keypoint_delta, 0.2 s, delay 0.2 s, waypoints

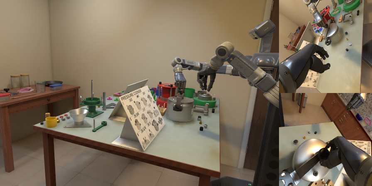R 329 278 1414, 0 100 0, 15 0 -99, 27, tips 14 17 124, 15 74 125, 6 44 72, -10 40 64, -21 40 57. L 379 182 1038, -1 100 0, 32 0 -95, 21, tips 15 -29 124, 24 -65 125, 6 -65 126, -10 -40 66, -22 -39 60. Base. Camera 493, 1 21 98, 100 -4 0

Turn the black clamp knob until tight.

R500500501527500477473500519t503525495i503476494m500500495r500500496l501500498 L501499501500499496498500504t500500500i500500500m500500500r500499499l500500500 B500500500
